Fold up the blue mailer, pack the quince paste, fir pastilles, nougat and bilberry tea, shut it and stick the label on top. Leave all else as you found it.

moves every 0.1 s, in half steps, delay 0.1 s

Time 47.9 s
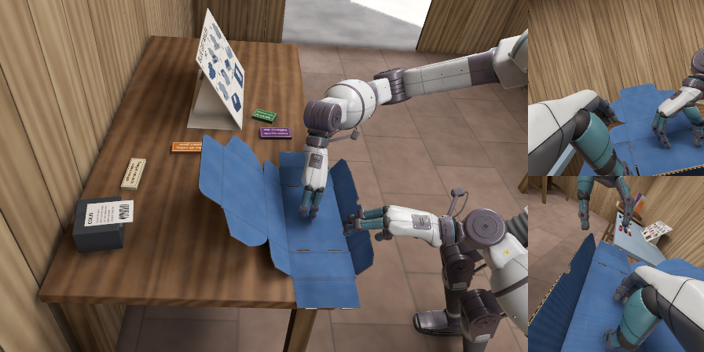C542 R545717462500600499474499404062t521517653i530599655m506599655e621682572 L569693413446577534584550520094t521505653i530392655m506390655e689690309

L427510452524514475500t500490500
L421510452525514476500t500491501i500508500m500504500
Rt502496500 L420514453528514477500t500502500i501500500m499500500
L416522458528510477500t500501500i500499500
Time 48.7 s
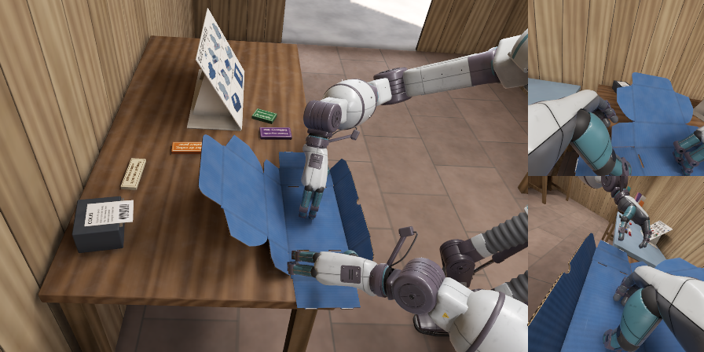C542 R545718461500600499474499404062t522516653i530599655m506599654e621682572 L538701397479568570598511519076t522491654i530396655m506394654e670669299

L436572521522484493500t499503499i500496500m500499501
L450560540515488496500t500500499i500497500m500499500
L474538565507492502500
L496520581501496504500t500501500
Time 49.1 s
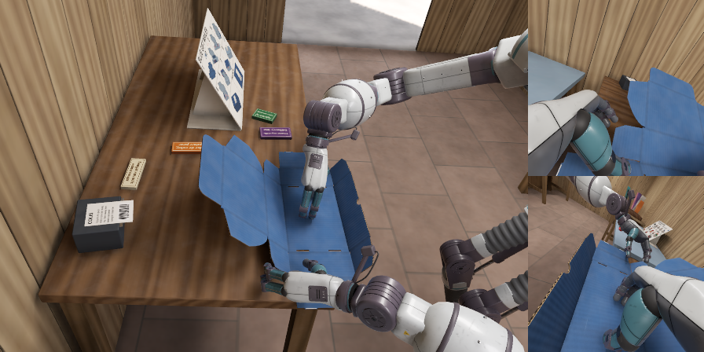C542 R545718461500600499474499404063t522516653i530599655m506599654e621682572 L524714400475557578596501529078t521491653i530393655m506393655e663683310

Rm501502501 L504510582499498506500
L505506574499500506500
Rt501498501 L509506566499500506500e500542543
L517502552499500508500e510536533
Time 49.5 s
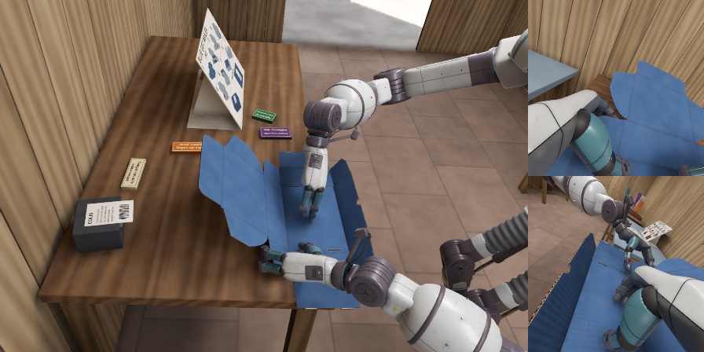C542 R545718462500600499474499404063t522516653i530599655m506599654e621682572 L524716416472555579595504531080t521492653i530391655m506391654e662697322

Ri499505500 L531500532500500513500i500501500
L540500517499502518500
Rt500498500 L545504516501504522500i501503500
L540512513501504522500i501504500m500504500
